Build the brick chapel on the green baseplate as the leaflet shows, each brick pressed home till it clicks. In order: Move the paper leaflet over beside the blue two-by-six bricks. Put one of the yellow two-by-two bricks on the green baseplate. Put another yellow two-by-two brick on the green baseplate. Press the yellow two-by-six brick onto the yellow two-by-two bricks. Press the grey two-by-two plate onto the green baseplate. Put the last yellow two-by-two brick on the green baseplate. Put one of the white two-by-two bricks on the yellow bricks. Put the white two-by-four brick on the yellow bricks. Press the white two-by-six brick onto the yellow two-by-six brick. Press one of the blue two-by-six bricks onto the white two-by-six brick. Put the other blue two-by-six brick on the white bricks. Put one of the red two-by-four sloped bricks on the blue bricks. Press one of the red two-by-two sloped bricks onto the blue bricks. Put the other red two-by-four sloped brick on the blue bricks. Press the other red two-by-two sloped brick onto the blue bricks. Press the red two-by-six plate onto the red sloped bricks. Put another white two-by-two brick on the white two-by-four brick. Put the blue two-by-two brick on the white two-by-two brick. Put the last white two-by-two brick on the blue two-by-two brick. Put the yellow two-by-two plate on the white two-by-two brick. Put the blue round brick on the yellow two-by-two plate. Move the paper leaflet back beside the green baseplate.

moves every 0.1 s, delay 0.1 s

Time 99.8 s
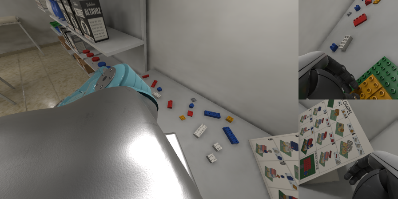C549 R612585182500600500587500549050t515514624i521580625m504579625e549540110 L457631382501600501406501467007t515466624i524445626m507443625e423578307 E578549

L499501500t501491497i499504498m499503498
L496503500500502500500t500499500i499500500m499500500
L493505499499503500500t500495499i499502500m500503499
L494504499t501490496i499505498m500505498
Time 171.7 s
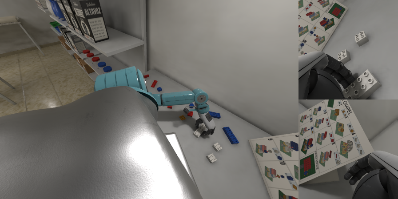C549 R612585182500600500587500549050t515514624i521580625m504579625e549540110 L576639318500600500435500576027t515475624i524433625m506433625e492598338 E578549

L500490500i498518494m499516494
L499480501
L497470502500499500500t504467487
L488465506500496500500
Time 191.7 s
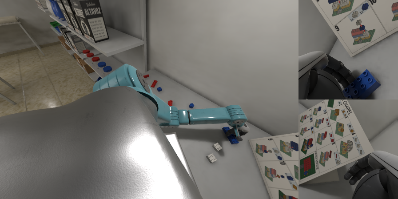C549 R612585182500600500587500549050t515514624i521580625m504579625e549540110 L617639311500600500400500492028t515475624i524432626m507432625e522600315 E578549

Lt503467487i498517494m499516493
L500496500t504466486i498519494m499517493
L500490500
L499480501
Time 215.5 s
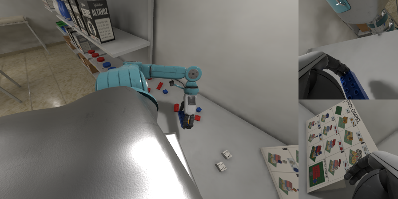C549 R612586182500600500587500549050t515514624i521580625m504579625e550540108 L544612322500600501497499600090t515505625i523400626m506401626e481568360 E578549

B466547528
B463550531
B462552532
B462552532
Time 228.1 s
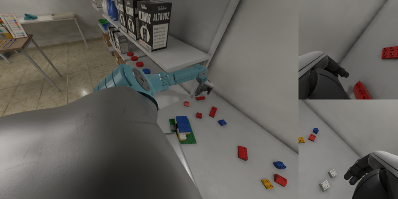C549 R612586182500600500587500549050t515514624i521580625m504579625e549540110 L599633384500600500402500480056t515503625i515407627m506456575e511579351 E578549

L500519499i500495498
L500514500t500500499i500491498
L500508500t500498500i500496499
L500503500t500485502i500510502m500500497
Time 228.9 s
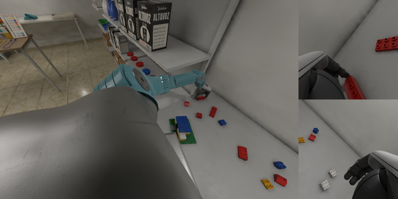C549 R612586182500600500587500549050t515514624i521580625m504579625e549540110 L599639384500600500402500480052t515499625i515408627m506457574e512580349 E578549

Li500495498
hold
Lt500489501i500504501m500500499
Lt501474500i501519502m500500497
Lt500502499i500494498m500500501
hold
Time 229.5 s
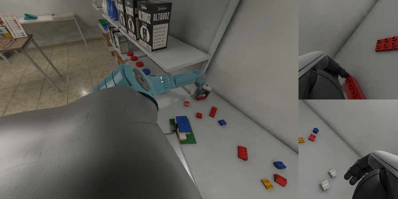C549 R612586182500600500587500549050t515514624i521580625m504579625e549540110 L599639384500600500402500480041t515491626i516413628m506456573e512580349 E578549

Lt500500499i499493499m500500501
Lt501487500i500505501m500500497
Lt500482500i500511501
Lt500501500i500494498m500500501
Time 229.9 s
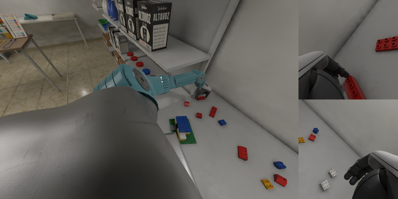C549 R612586182500600500587500549050t515514624i521580625m504579625e549540110 L598639384500600500402500480044t516492625i515408628m506456573e512580349 E578549

Lt499500500i500490498
Lt500494499i500498500m500500501
Lt500484498i500511502m500500497
Lt500501500i500497499m500500501
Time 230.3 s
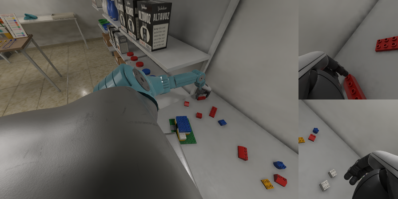C549 R612586182500600500587500549050t515514624i521580625m504579625e549540110 L598639384500600500402500480042t515487625i515403626m506457574e512580349 E578549

Lt500501500
Lt501494499i500501500m500500501
Lt501485498i500512502m500500497
Lt501484497i500516502
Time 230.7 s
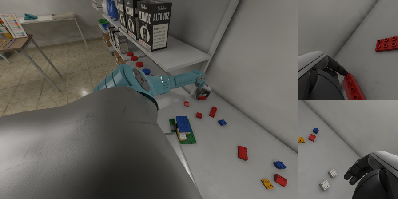C549 R612586182500600500587500549050t515514624i521580625m504579625e549540110 L599639384500600500402500480039t515483624i515403626m506457574e512580349 E578549

Lt500486498i500514502m500500497
Lm500500497
L500497500m500500497
L500491500t501486497i501514501m500500497
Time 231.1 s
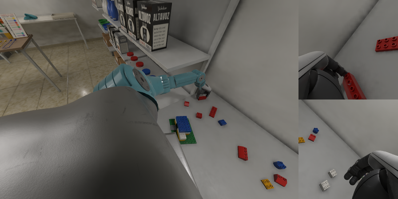C549 R612586182500600500587500549050t515514624i521580625m504579625e549540110 L599639384500600500402500480034t515480624i515406627m506457570e512580349 E578549

L500481500m500500497
L499470499500501500500
L497461496500504500500m500500497
L492455491500508500500
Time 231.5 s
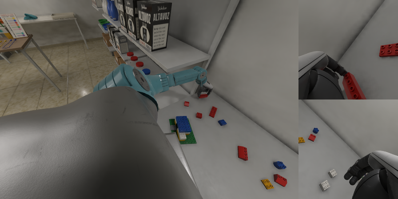C549 R612586182500600500587500549050t515514624i521580625m504579625e549540110 L598629384500600500402500481033t515479624i515406627m506456566e509578352 E578549

L488458486500512500500
L484470482499516500500m500499498
L483483479499518500500
L482493478499519501500
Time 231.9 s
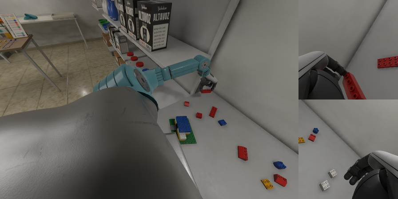C549 R612586182500600500587500549050t515514624i521580625m504579625e549540110 L594615378500600501400500496033t515479624i515406627m506456564e503574356 E578549

L482498478499519501500
L482500479499519500500
L482501479499519500500
L482501478499519500500
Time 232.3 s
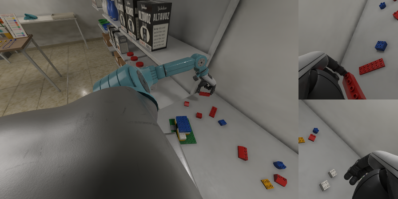C549 R612586182500600500587500549050t515514624i521580625m504579625e549540110 L585613368500600500404500527034t515479624i515406627m506455563e494573359 E578549

L482500478499519500500
L482500478500519501500
L482500479500519501500
L482500479499519500500t502487498
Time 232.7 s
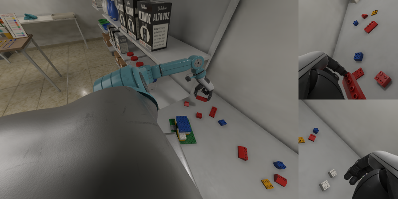C549 R612586182500600500587500549050t515514624i521580625m504579625e549540110 L578613359500600501415499553034t515479624i515406627m506455563e490572359 E578549

L482500479499519500500
L482500478499519501500
L482500478499518501500
L482500479499518500500
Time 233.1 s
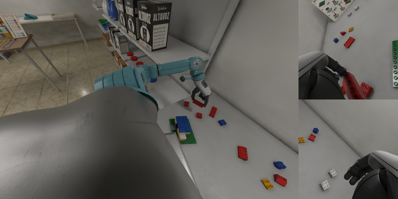C549 R612586182500600500587500549050t515514624i521580625m504579625e549540110 L571613351500600500430500572034t516480624i515406627m506455563e487572360 E578549

L482500479500519500500
L483500479500519500500
L483500478500519501500
L482500478499519501500
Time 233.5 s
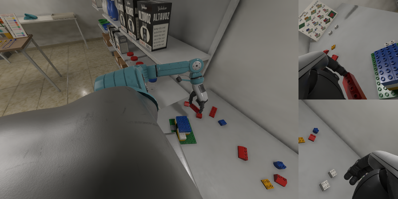C549 R612586182500600500587500549050t515514624i521580625m504579625e549540110 L564613341500600500453500588034t516480624i515406627m506455563e485572360 E578549

L482501479499518500500
L482503479499518500500
L483506480500517500500
L486511483500515501500
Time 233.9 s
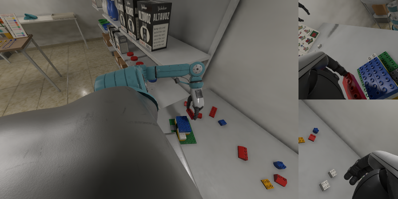C549 R612586182500600500587500549050t515514624i521580625m504579625e549540110 L556613332500600500478500598034t516480624i515406627m506455563e485572360 E578549

L490513488500511501500
L495513493500506500500
L498510497
L500505499
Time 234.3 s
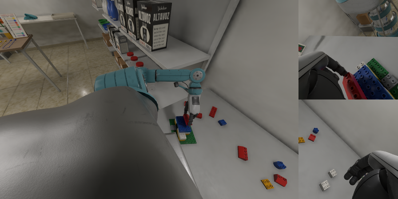C549 R612586182500600500587500549050t515514624i521580625m504579625e549540110 L552618327500600500495500600034t516480624i515406627m506455563e485574359 E578549

L500501500
hold
hold
L499503506500501500500
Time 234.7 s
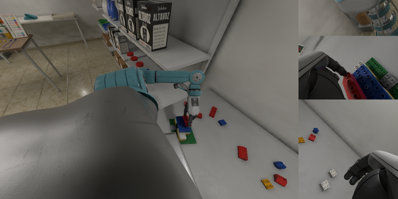C549 R612586182500600500587500549050t515514624i521580625m504579625e549540110 L552620326500600500495500600034t516480624i515406627m506455563e484575358 E578549

L499505511501502500500
L499505509
L500504504
L500503501
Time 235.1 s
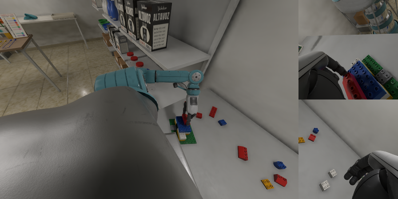C549 R612586182500600500587500549050t515514624i521580625m504579625e549540110 L551622330500600501497499600034t516480624i515406627m506455563e484575358 E578549

L500502499
hold
L500501499
L501501500
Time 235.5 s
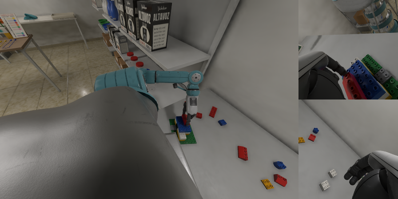C549 R612586182500600500587500549050t515514624i521580625m504579625e549540110 L551622329500600501497499600034t516480624i515406627m506455563e484575358 E578549

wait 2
L500501501
hold
L499501501
hold
L499501499
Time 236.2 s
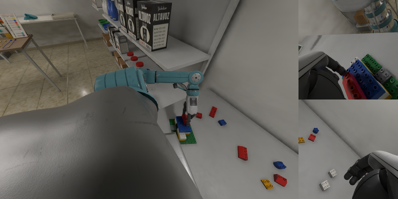C549 R612586182500600500587500549050t515514624i521580625m504579625e549540110 L551622330500600501497499600034t516479624i515406627m506455563e484575358 E578549

hold
L500501500
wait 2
L500503500t501477494i501524501m500500501
L500505500t502469490i502535499
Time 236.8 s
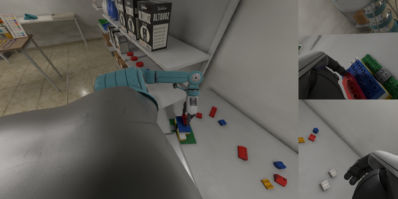C549 R612586182500600500587500549050t515514624i521580625m504579625e549540110 L551622330500600501497499600034t516479624i515406627m506455563e484575358 E578549

L500507501t502468490
L501509501t502467489i502537497m500499500
L501510501
L501512501
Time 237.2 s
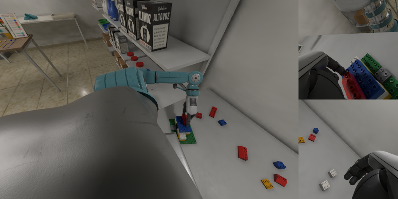C549 R612586182500600500587500549050t515514624i521580625m504579625e550540110 L552623330500600501497499600032t516478624i515406627m506455563e485575358 E578549

L501514501t502468489
L502513501
L501513501
L501512501
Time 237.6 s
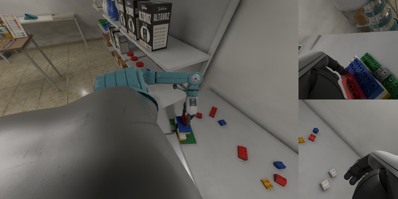C549 R612586182500600500587500549050t515514624i521580625m504579625e550540110 L552624330500600501497499600032t517477624i515406626m506455563e485576358 E578549

L500509500
L500506499
L500503499
L499500499
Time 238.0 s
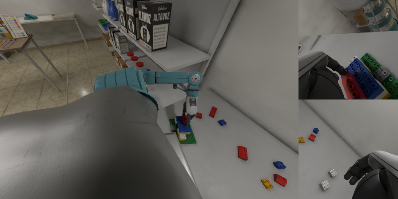C549 R612586182500600500587500549050t515514624i521580625m504579625e549540110 L551624330500600501497499600032t517477624i515406626m506455563e485575358 E578549

hold
L500500499
hold
hold
hold
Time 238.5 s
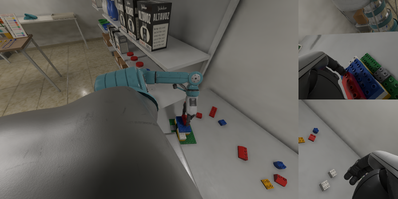C549 R612586182500600500587500549050t515514624i521580625m504579625e549540110 L551623330500600501497499600033t516478624i515405626m506455563e484575358 E578549

Lt501483496i501519501
Lt500500499i500501500
Lt500501500i500499500
Lt500501500i500499500
Lt500501500i500498500
Lt500502500i500498500
Lt500511501i500494499m500501504
Lt499516501m500500506
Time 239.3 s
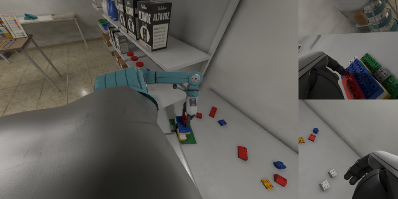C549 R612586182500600500587500549050t515514624i521580625m504579625e549540110 L551623330500600501497499600039t516482624i515401626m506455563e484575358 E578549

Lt499516500i500498499m500500506
Li500501501m500500506
Li500502501m500501505
Li500503501
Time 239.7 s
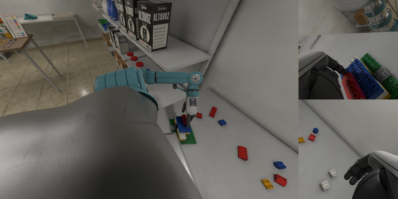C549 R612586182500600500587500549050t515514624i521580625m504579625e549540110 L551623330500600501497499600056t515498624i515398625m506455570e484575358 E578549

Li500504500m500501502
Li500504500
L500497500i500504499
L500492500i500503500
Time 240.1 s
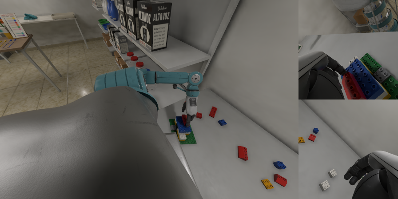C549 R612586182500600500587500549050t515514624i521580625m504579625e549540110 L551623330500600501497499600054t515499624i515403625m506456574e484575358 E578549

L503484502500498500500
L508478504500495500500i500502500
L515480507500491500500
L521488511500486500500i500502500
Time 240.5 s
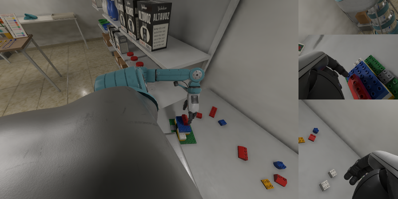C549 R612586182500600500587500549050t515514624i521580625m504579625e549540110 L553617330500600501493499600053t515499624i515406625m506457574e485573359 E578549

L526497513500482500500i500501500
L528502514500481500500
L528505514500482500500
L528506514500482499500
